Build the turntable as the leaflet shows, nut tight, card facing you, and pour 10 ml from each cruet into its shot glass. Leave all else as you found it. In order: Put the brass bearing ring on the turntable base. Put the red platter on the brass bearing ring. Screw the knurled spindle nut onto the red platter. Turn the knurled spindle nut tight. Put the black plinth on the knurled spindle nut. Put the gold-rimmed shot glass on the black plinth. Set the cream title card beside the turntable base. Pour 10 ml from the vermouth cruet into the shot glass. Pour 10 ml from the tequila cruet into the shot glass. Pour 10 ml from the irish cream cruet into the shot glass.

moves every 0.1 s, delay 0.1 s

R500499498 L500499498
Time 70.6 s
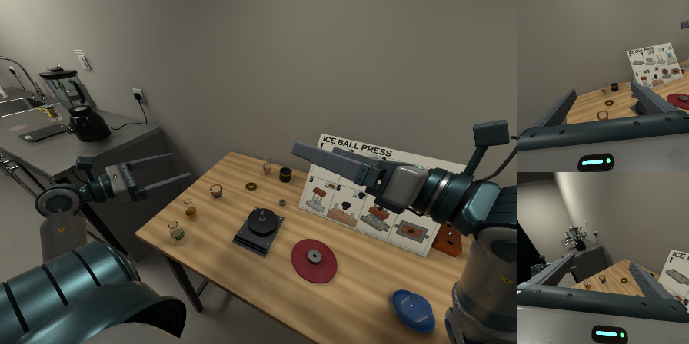C538 R530549331439512578575540553128e608617268 L442585367576511564564500423128e394645274 E533538

E492500
R500499498 E472501
E442503
E409504
E378506
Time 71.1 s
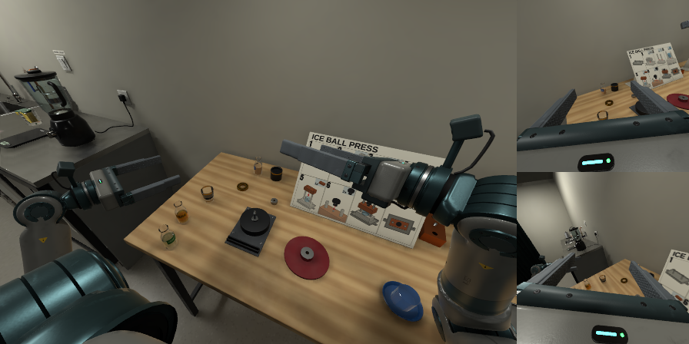C538 R521549333432512572570540559128e604616278 L430585362570511570571500429128e391645264 E528538

E355506
E342507
E338507
E345507
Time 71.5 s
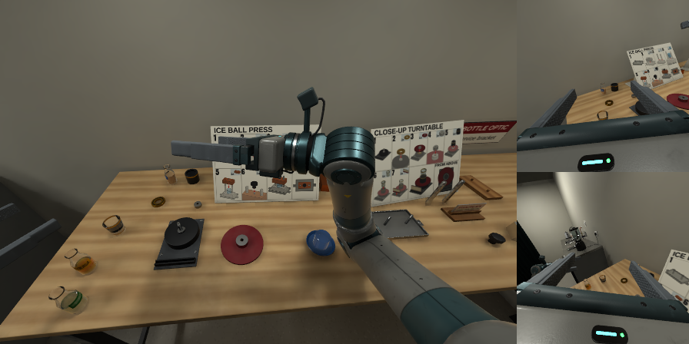C540 R455549325402512518522540589128e554616329 L365584294515511598599500485128e391645193 E492539

E362506
E388505
E421503
hold
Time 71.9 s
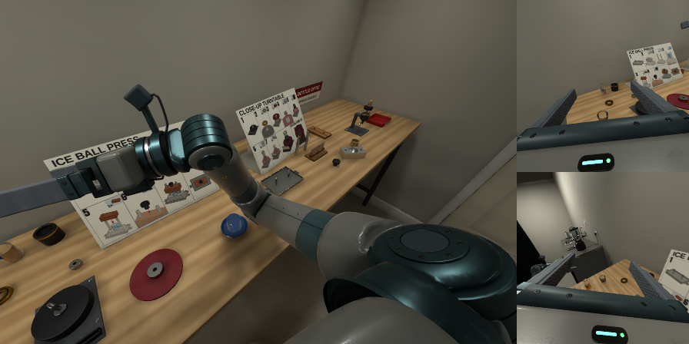C541 R410548286408512463471540587128e492615343 L350584211460511591592500540128e427644140 E459541

hold
hold
hold
hold
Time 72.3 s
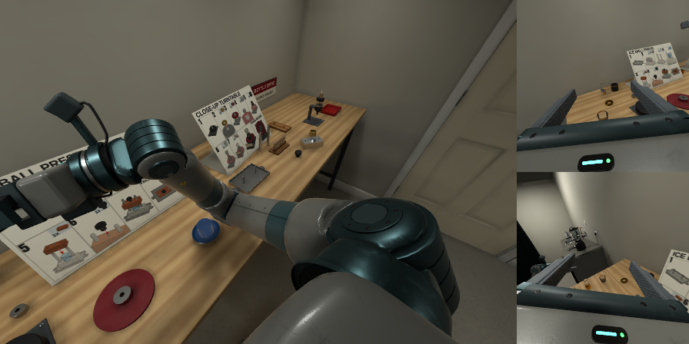C541 R404548276412512453461540583128e480615341 L353584196451511586587500550128e437644132 E453541

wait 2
E504500
E521500
E548498
E582497
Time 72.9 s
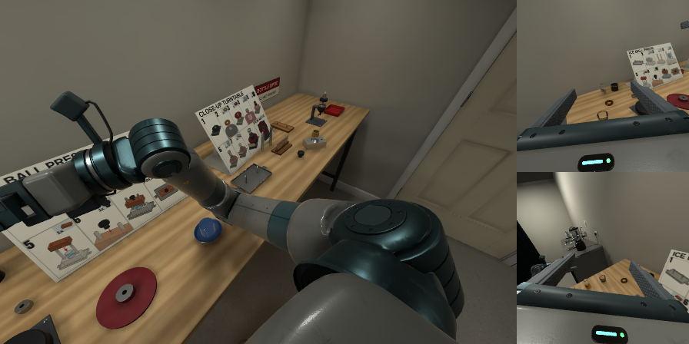C541 R406548279411512457464540584128e484615342 L352584201454511588589500546128e434644135 E455541

E613495
E639494
E655493
E662493
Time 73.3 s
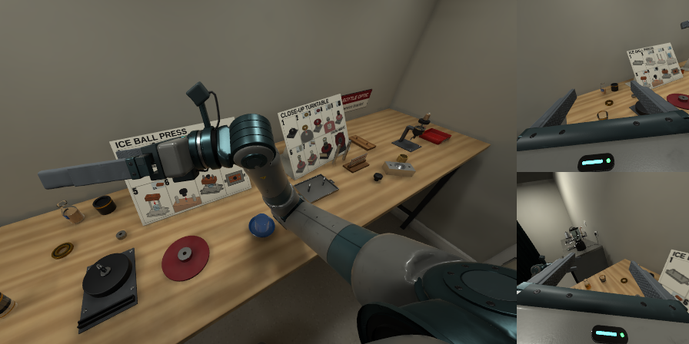C540 R439548316401512501506540591128e536616337 L355584270498511599600500502128e399644174 E482540

E658493
E644494
E621495
E589496
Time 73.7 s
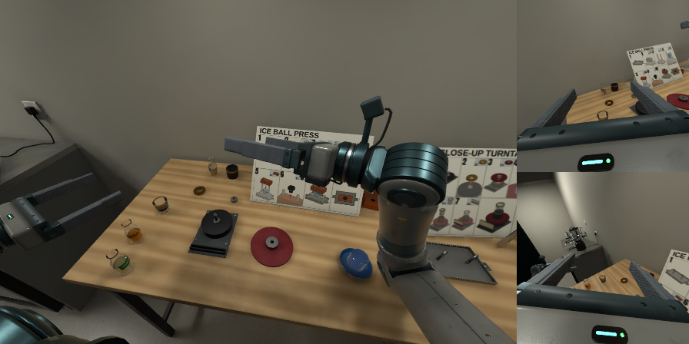C539 R504549335421512561560540570128e594616294 L409585349558511581581500442128e387645246 E519538

E554497
hold
hold
hold
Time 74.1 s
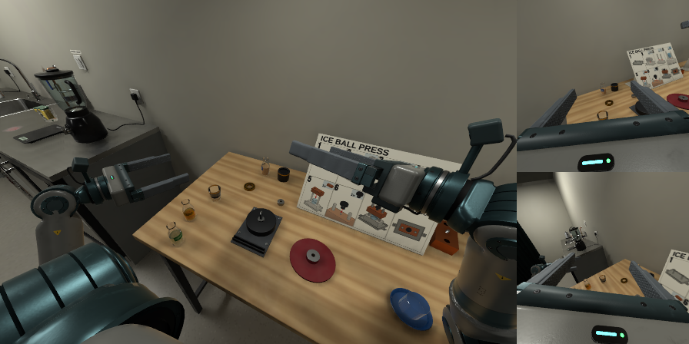C538 R530549331438512578575540553128e608617269 L441585367576511564564500424128e394645273 E533538

hold
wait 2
R513502501499503499500 L508505505497498503497
R526506504497506497500 L516512513493496505491
R546511508494511495500 L529522522487493509500
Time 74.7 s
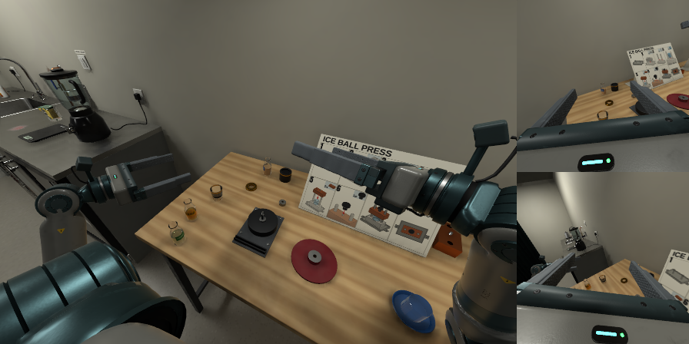C538 R531549331439513578575540552128e608617268 L442585368576512564564500424125e394645274 E533538

R560515510491515494500 L537530529482490512492
R574519509489519493500 L545537535478488515500
R581521506487521492500 L548541539476487517493e486468573
R582522500487522492500 L548542539475486517500
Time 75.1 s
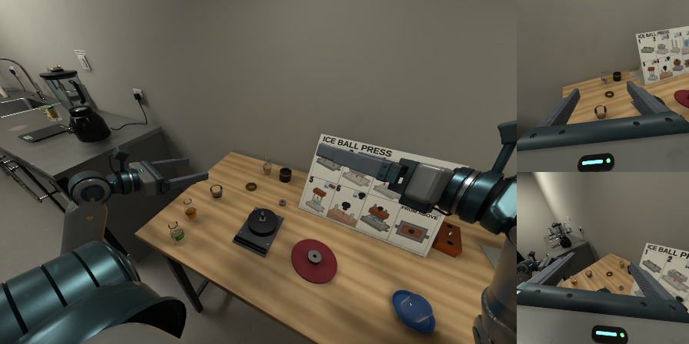C538 R551555335455525586586539534128e621612261 L455596378566535567573494431104e388638289 E533538

R580521493486522493500 L546540537476486517492
R574521486486521495500 L543538534477487516500
R569519480486520496500e534480471 L540535531479488516500
R565519475487519497500e542472461 L537533530479488515493e535467579
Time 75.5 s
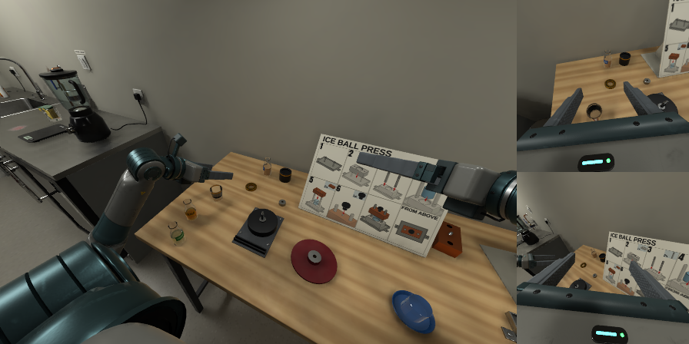C538 R576562333478541589593536507128e632606252 L470610390548563561583491445096e390625317 E533538

R561519470487519497500e548463450 L537532529480488515500e550475573
R559518465487518498500e549457443 L537532529480489514500e562483565
R558519458486519500500e545454438 L539531528480489514494e564480559
R558520449484520501500e541452431 L540531527479489514500e560472557
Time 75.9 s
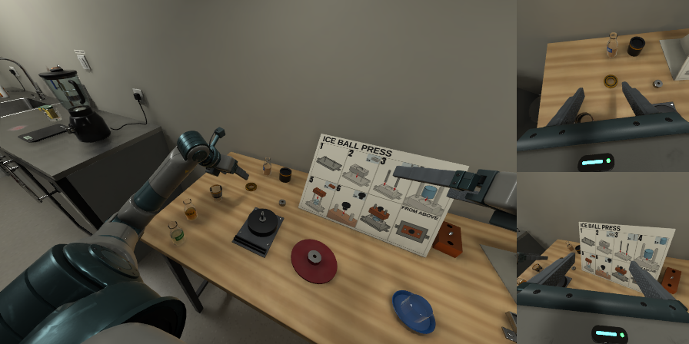C538 R593568325495552585593532485128e643597239 L481620399530580552590494456089e402619334 E533538

R557521440483521502500e536451425 L534529523482491512500e546468546
R555521433483521503500e530451420 L524528516487493509500e527472531
R552521429484520504500e521461422 L513522508e511483515
R549520427484520504500e514466422 L505514503e504491507
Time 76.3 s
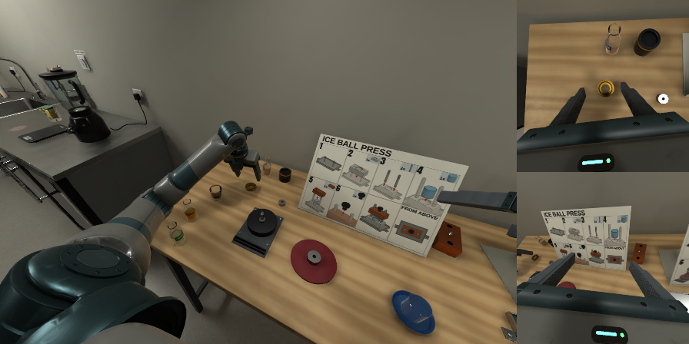C538 R611575308513566574586529459128e655581216 L492630407513593536594499467083e418611349 E533538

R548520427484520504500e507468422
R548520427484520504500e501471424 L500501500500500500500
R548520427484521504500e496476429
R548520426484521504500e491479432
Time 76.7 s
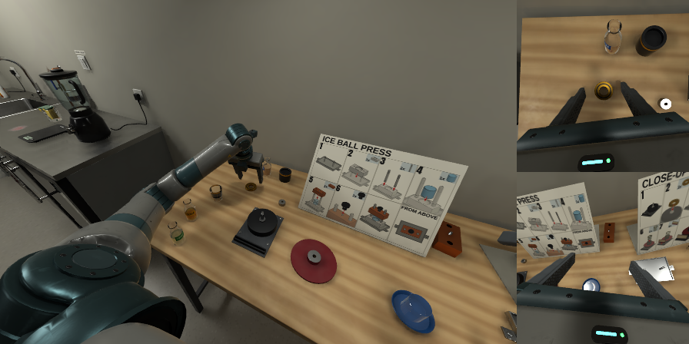C538 R630583282525580555571523434128e658568184 L493634409511594534595500469083e418608352 E533538

R547520426484521504500
R547520426484520504500
R544518428484519504500
R541516433485518504500
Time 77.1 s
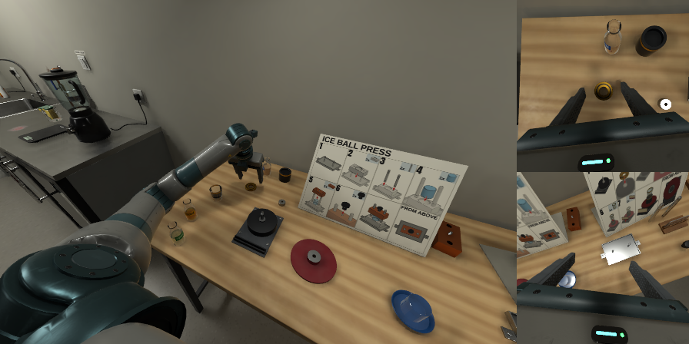C538 R645590259531589534553513416128e653561161 L493634409511594534595500468083e418608352 E533538

R535514442487516503500 L499500499
R527511453490513502500
R518507468493509501500
R510503482
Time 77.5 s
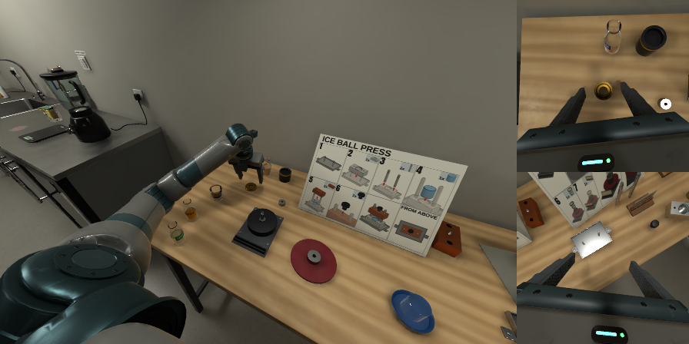C538 R655594242532593517539503408128e649556151 L493634409511594534595500468083e418608352 E533538

R504501492
hold
hold
hold
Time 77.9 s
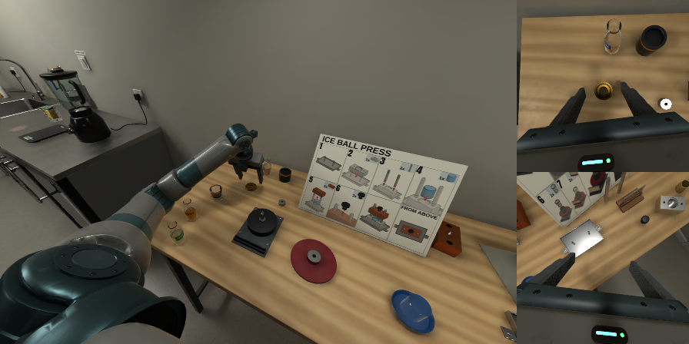C538 R658595237532594512535500406128e647554148 L493634409511594534595500468083e418608352 E533538

hold
hold
R498498499 L499498499
hold
L498498499
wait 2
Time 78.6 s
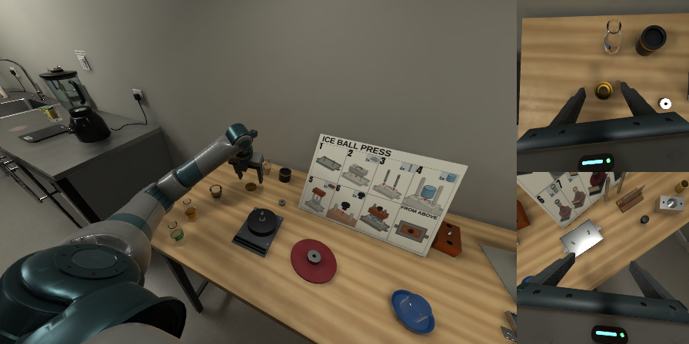C538 R658595237532594512535500406128e647554148 L493633409511594534595500468083e418608352 E533538

hold
L500506500e496497500
L500514501e492494500
L499519501e492496499
L499520501500500499500
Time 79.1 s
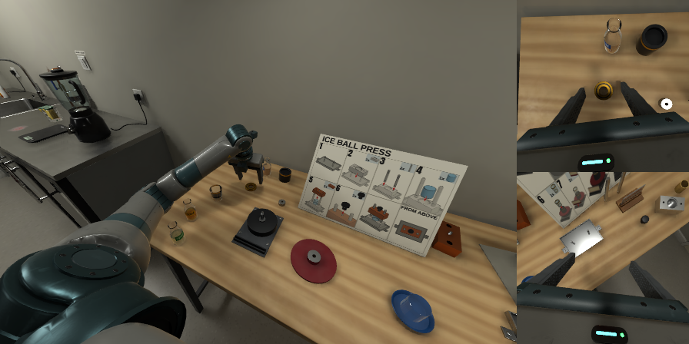C538 R658595237532594512535500406128e647554148 L493636409511594534595501469083e416607352 E533538

L499519500
L499516500
L499510500
hold
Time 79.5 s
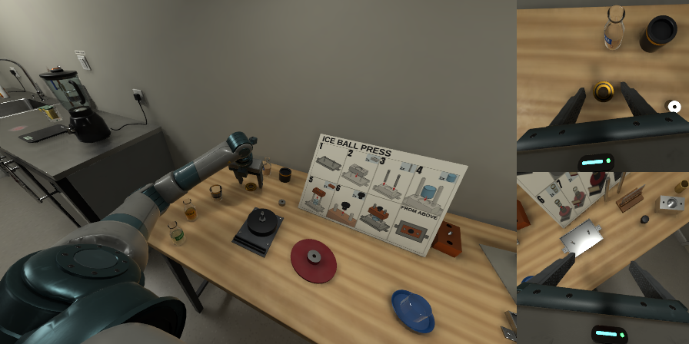C538 R658595237532594512535500406128e647554148 L493642409511593534595500468083e415609350 E533538

hold
hold
L499499499500500500492
hold
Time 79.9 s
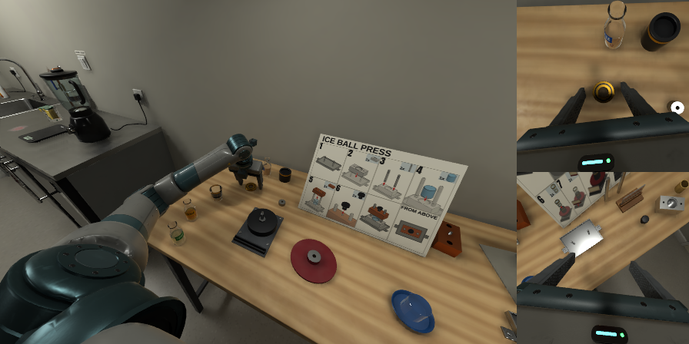C538 R658595237532594512535500406128e647554148 L493643409511593534595500468083e415609350 E533538

L499499499500500500492
hold
L499499500500500500492
hold
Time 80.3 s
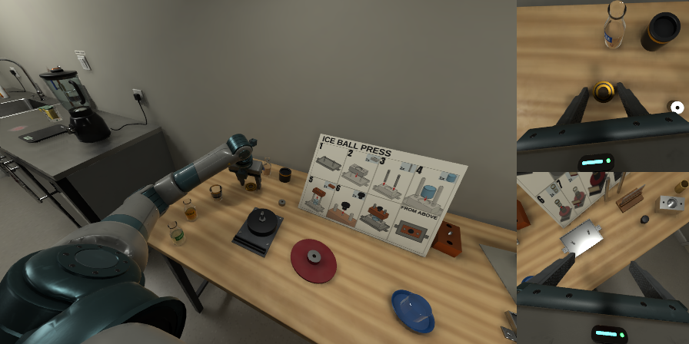C538 R658595237532594512535500406128e647554148 L493643409511593534595500468059e415609350 E533538

L500499500500500500492
L500500499
L500500499500500500492
hold
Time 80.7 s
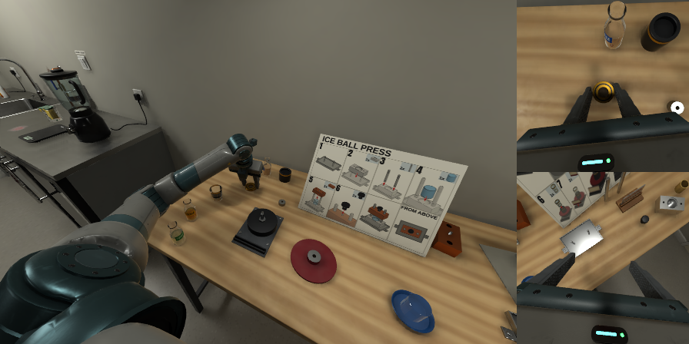C538 R658595237532594512535500406128e647554148 L493643409511594534595500468047e415609350 E533538

L499499499500500500492
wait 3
L499489500
L499478499
L500462496e499477513
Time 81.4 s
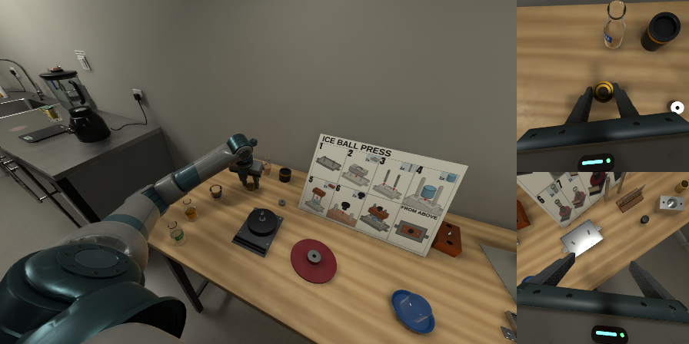C538 R658595237532594512535500406128e647554148 L493642409511594533595500468047e415608351 E533538

L501452489500501500500e494463517
L503448474500502500500e487452518
L505449458499504499500e484447516
L506452446499505499500e483447513
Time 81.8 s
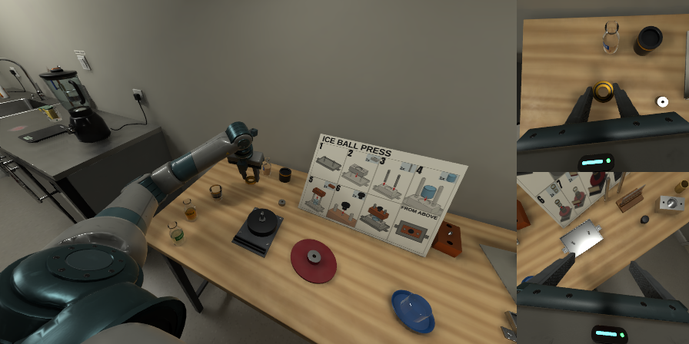C538 R658595237532594512535500406128e647554148 L494627405511593534595500467047e412595356 E533538

L506455442499505500500e486448512
L506459444499505500500e492451511
L506464449499505500500e497457510
L505470458e499469508
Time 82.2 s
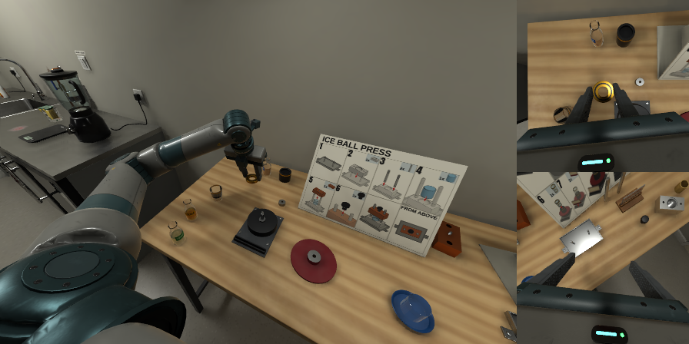C538 R658595237532594512535500406128e647554148 L496613387513593534593500462047e408579360 E533538

L504477468498503500500e503476507
L502486480e501485504
L500493490499501500500e501492502
L499497496
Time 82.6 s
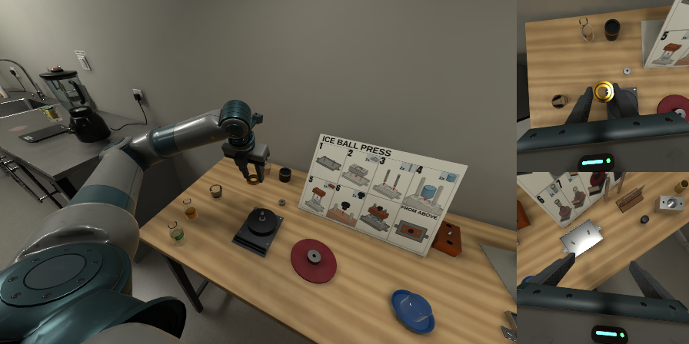C538 R658595237532594512535500406128e647554148 L498606378514594532591500460047e408573361 E533538

hold
hold
hold
B499496502
B498484508
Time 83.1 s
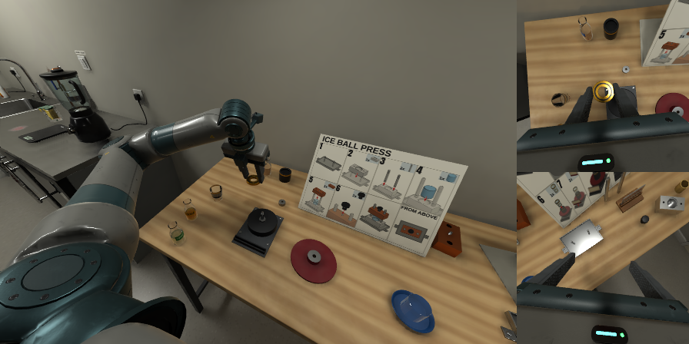C538 R658595237532594512535500406128e647554148 L498606377514594532591500459047e408572361 E533538

B496468516
B495454522
B494447525
B495448524
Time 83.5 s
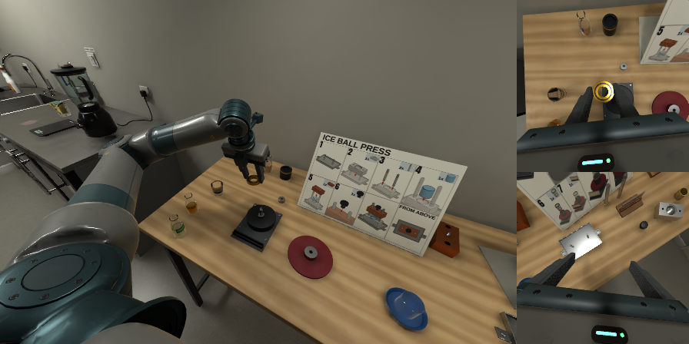C538 R659594237533594512535500406128e649554146 L498606377515594532591499459047e410572360 E533538

B495457521
B497472514
hold
hold
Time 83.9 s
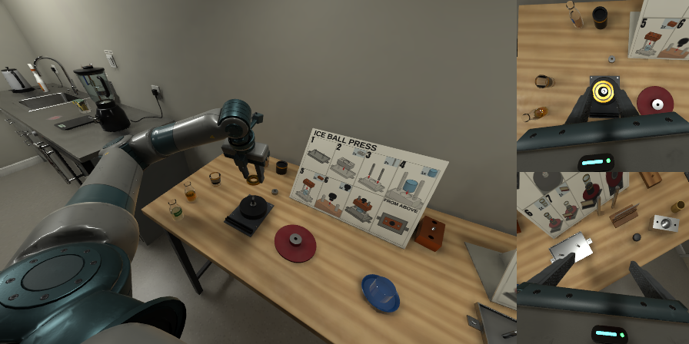C538 R657596238532594513535501406128e646555150 L497606378514594533591501459047e406572362 E533538

hold
hold
hold
hold
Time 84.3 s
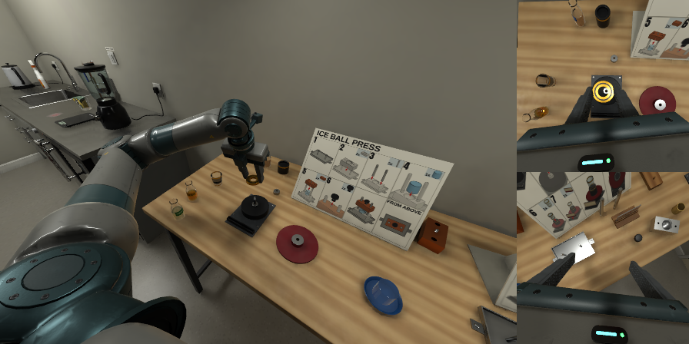C538 R658595237532594512535500406128e648554147 L498606377515594532591499459047e409572360 E533538

hold
hold
hold
L498509500
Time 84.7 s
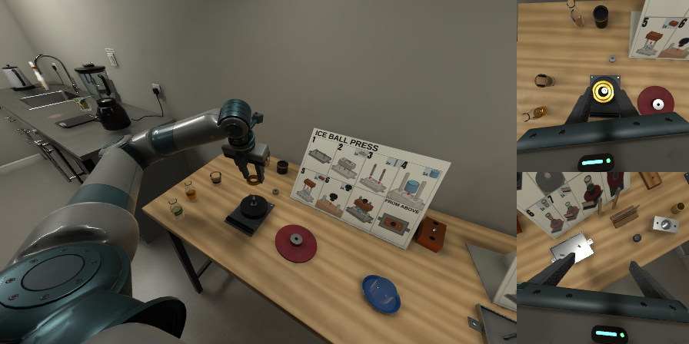C538 R658595237532594512535500406128e647554148 L498606377514594532591500459047e408572361 E533538

L499518499
L499531499
L499537499
L499537499
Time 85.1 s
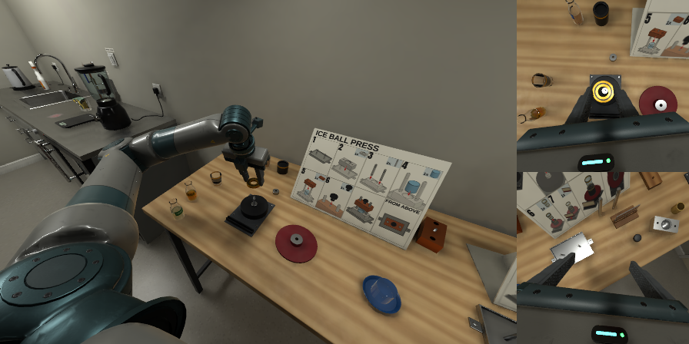C538 R658595237532594512535500406128e647554148 L498612377514594532591500459047e407576360 E533538

L499531499
L499520499
hold
hold
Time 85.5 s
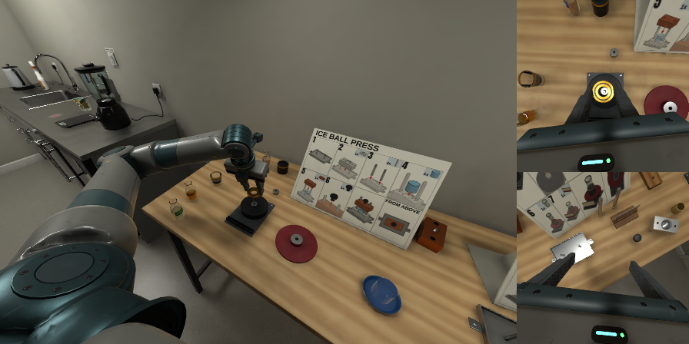C538 R658595237532594512535500406128e647554148 L498622377514594532591500459047e405579358 E533538

hold
hold
L500505499
L500512499
L500521499
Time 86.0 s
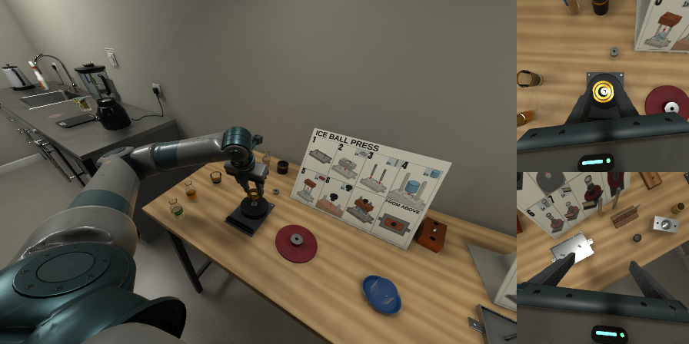C538 R658595237532594512535500406128e647554148 L498624377514594532591500459047e405580358 E533538

L500525499
L500524499
L499521499
L499517499
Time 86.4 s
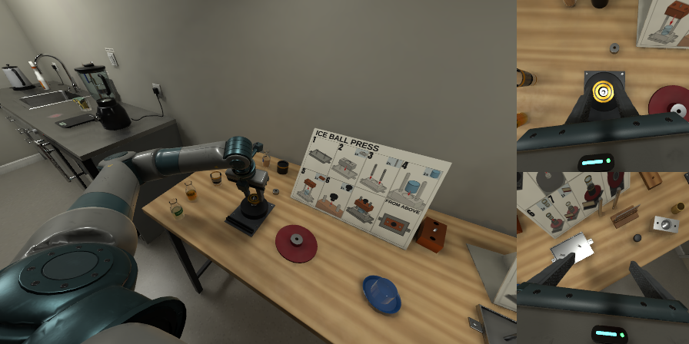C538 R658595237532594512535500406128e647554148 L498630377514594532591500459047e405583357 E533538

L499514499
L499509499
hold
hold
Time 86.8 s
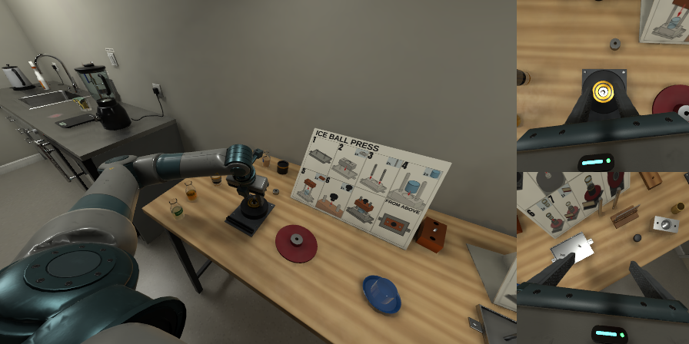C538 R658595237532594512535500406128e647554148 L498636377514594532591500459047e404585356 E533538

hold
L499500500500500500533
hold
hold
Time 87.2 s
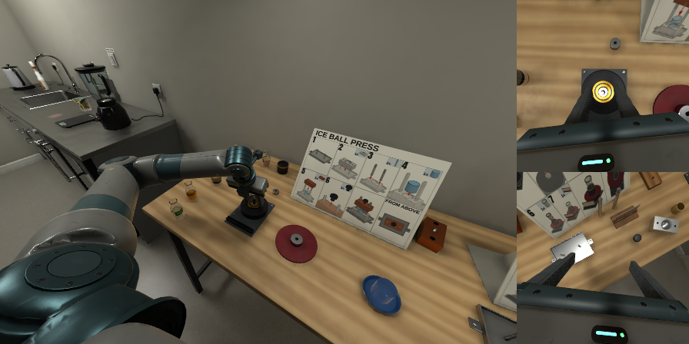C538 R658595237532594512535500406128e647554148 L498636377514594532591500459076e404585356 E533538

hold
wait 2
L500488499
L500474499
L501456498500501500500e507481509
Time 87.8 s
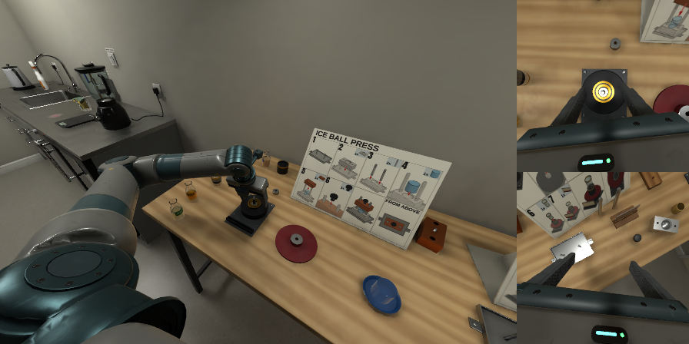C538 R658595237532594512535500406128e647554148 L498634377514594532591500459080e404584356 E533538

L504447494500504500497
L517456482500514500500
L531474468500525501500
L541492457499534501500
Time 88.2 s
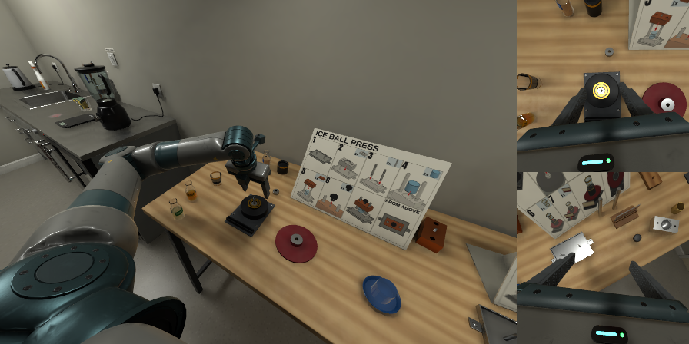C538 R658595237532594512535500406128e647554148 L501620374517594531588500452077e406579359 E533538

L545500452499537501496
L546504451499538501500
L545505450499538501500
L545505450499538501500e542509511
